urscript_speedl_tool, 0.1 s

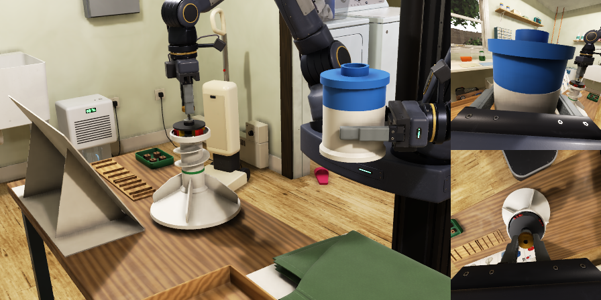R -108 331 1253, 0 100 0, 26 0 -97, 27. L 188 266 852, -99 0 17, 17 0 99, 98. Base. Camera 1356, -2 34 94, 100 5 0

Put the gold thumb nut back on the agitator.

speedl(in_tool([-0.001, 0.000, 0.009, 0.00, 0.00, 0.00]), a=5) # right
rq_move(255) # right
speedl(in_tool([0.000, 0.000, 0.000, 0.00, 0.00, 0.00]), a=5) # left
rq_move(51) # left
set_base([0.000, 0.000, 0.00])
